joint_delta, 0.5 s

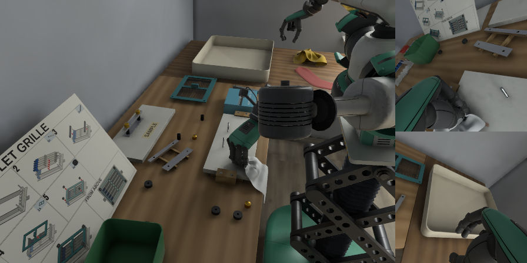R joints 86 142 -70 130 92 -58 22, 264 -538 226, 0 -1 -100, 88 -47 1, 34, tips 15 22 124, 24 72 125, 7 71 125, -10 40 66, -22 39 60. L joints 108 38 -119 131 59 -98 146, 390 152 45, 0 0 -100, -64 -77 0, 0, tips 12 -52 121, 21 -45 124, 3 -52 127, -12 -47 122, -27 -48 109. Torso joints 224. Camera 334 862 638, 21 -79 -57, -97 -25 0

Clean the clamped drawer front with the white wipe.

R500500505503501497503500t500500500i500500500m500500500r500500500l500500500 L489468512475510498506500t508473483i497517491m503517492 T499
